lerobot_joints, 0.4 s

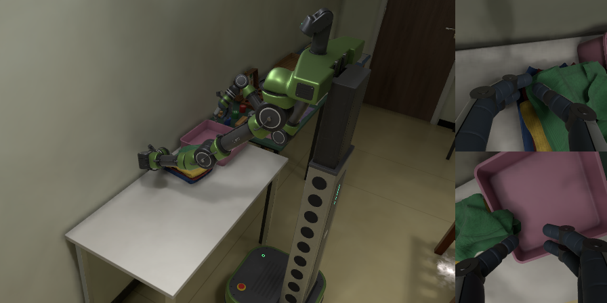R joints 8 12 118 43 -104 116, 550 -208 226, 22 0 -97, -29 -95 -7, 30, tips 0 -24 145, 12 23 146, -12 23 146. L joints 7 37 35 74 -92 46, 686 99 59, 27 -59 -76, -32 -80 51, 7, tips 0 10 146, 12 -8 147, -12 -21 146. Torso joints 649. Base. Camera -410 1514 1328, 39 -74 -55, -86 -51 8
{"right_j1.pos": 7.9, "right_j2.pos": 11.5, "right_j3.pos": 118.2, "right_j4.pos": 42.6, "right_j5.pos": -103.7, "right_j6.pos": 115.6, "right_grip.pos": 24, "right_thumb_x.pos": 0.0, "right_thumb_y.pos": -24.0, "right_thumb_z.pos": 145.2, "right_index_x.pos": 11.5, "right_index_y.pos": 22.8, "right_index_z.pos": 146.4, "right_middle_x.pos": -11.5, "right_middle_y.pos": 22.8, "right_middle_z.pos": 146.4, "left_j1.pos": 6.7, "left_j2.pos": 37.1, "left_j3.pos": 35.1, "left_j4.pos": 73.9, "left_j5.pos": -91.8, "left_j6.pos": 46.5, "left_grip.pos": 6, "left_thumb_x.pos": 0.0, "left_thumb_y.pos": 9.9, "left_thumb_z.pos": 145.8, "left_index_x.pos": 11.5, "left_index_y.pos": -7.6, "left_index_z.pos": 147.2, "left_middle_x.pos": -11.5, "left_middle_y.pos": -21.0, "left_middle_z.pos": 146.5, "t1.pos": 648.7, "forward.pos": 0.0, "left.pos": 0.0, "turn_left.pos": 0.0}

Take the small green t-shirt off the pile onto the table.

{"right_j1.pos": 7.9, "right_j2.pos": 11.5, "right_j3.pos": 118.2, "right_j4.pos": 42.6, "right_j5.pos": -103.7, "right_j6.pos": 115.6, "right_grip.pos": 24, "right_thumb_x.pos": 0.0, "right_thumb_y.pos": -24.1, "right_thumb_z.pos": 145.2, "right_index_x.pos": 11.5, "right_index_y.pos": 23.2, "right_index_z.pos": 146.5, "right_middle_x.pos": -11.5, "right_middle_y.pos": 23.2, "right_middle_z.pos": 146.5, "left_j1.pos": 7.0, "left_j2.pos": 37.9, "left_j3.pos": 33.2, "left_j4.pos": 74.3, "left_j5.pos": -91.9, "left_j6.pos": 45.3, "left_grip.pos": 0, "left_thumb_x.pos": 0.0, "left_thumb_y.pos": 3.0, "left_thumb_z.pos": 145.6, "left_index_x.pos": 11.5, "left_index_y.pos": -1.1, "left_index_z.pos": 146.7, "left_middle_x.pos": -11.5, "left_middle_y.pos": -20.5, "left_middle_z.pos": 145.8, "t1.pos": 648.7, "forward.pos": 0.0, "left.pos": 0.1, "turn_left.pos": 0.0}
